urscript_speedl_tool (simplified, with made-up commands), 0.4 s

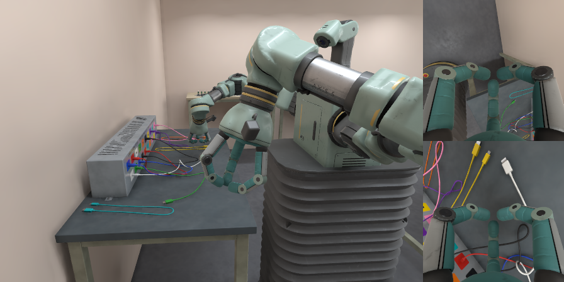R -74 395 1270, -8 83 56, 11 56 -82, 13, tips 0 -15 133, 13 7 133, -12 7 133. L 20 218 420, -35 93 -14, -85 -38 -36, 12, tips 0 14 132, 12 -7 132, -12 -7 133. Base. Camera 487, 0 30 95, 100 2 0

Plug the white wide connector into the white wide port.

right: speedl(in_tool([0.085, -0.042, 0.101, -0.06, 0.38, 0.60]), a=5)
right: rq_move(232)
right: set_thumb([0.000, 0.000, 0.000])
right: set_index([0.000, 0.000, 0.000])
right: set_middle([0.000, 0.000, 0.000])
left: speedl(in_tool([-0.001, 0.000, -0.001, 0.00, 0.00, 0.00]), a=5)
left: rq_move(232)
left: set_thumb([0.000, 0.000, 0.000])
left: set_index([0.000, 0.000, 0.000])
left: set_middle([0.000, 0.000, 0.000])
set_base([0.000, 0.000, 0.000])
